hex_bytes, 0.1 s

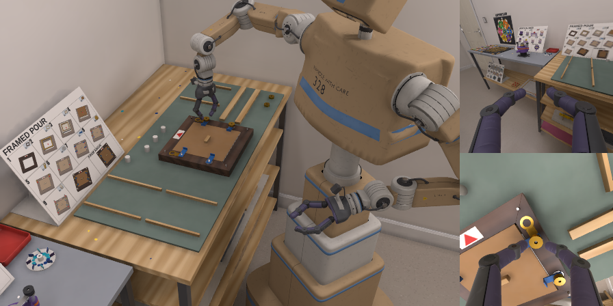R -90 1064 1639, 0 100 0, 78 0 63, 28, tips 0 -23 146, 0 22 146. L 194 968 947, -95 27 -17, -17 0 98, 34, tips 0 25 146, 0 -25 146. Base. Camera 1937, 0 61 79, 100 -1 0

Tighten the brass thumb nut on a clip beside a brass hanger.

80280080A80480C538C69800800800800800800800800800800800800BA7800800800800800800800800800
